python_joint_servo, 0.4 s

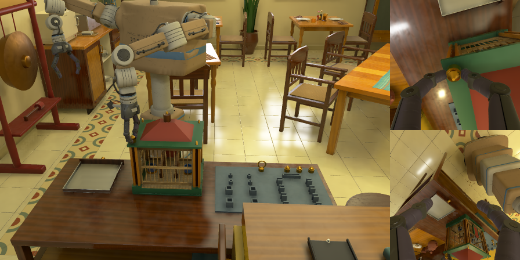R joints 132 60 -125 127 -65 20 -8, 325 -304 359, 7 24 -97, -96 26 0, 69, tips 0 -43 146, 0 42 147. L joints 96 11 -117 46 -75 22 144, 510 253 253, -1 0 -100, -95 -30 1, 18, tips 0 16 146, 0 -19 146. Torso joints 735. Base. Camera 1302 1026 854, -75 -47 -47, -53 85 -1
right.servo_j([2.308, 1.044, -2.183, 2.219, -1.139, 0.343, -0.133])
right.gripper.move(0.069)
right.move_thumb(0.000, -0.043, 0.146)
right.move_index(0.000, 0.042, 0.147)
left.servo_j([1.670, 0.193, -2.035, 0.808, -1.308, 0.376, 2.520])
left.gripper.move(0.018)
left.move_thumb(0.000, 0.016, 0.146)
left.move_index(0.000, -0.019, 0.146)
torso.move(0.735)
base.move(0.000, 0.000, 0.000)

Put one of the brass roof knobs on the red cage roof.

right.servo_j([2.307, 1.042, -2.183, 2.216, -1.138, 0.343, -0.133])
right.move_index(0.000, 0.043, 0.147)
left.servo_j([1.667, 0.190, -2.042, 0.804, -1.302, 0.380, 2.521])
left.gripper.move(0.003)
left.move_thumb(0.000, 0.003, 0.141)
left.move_index(0.000, 0.001, 0.139)
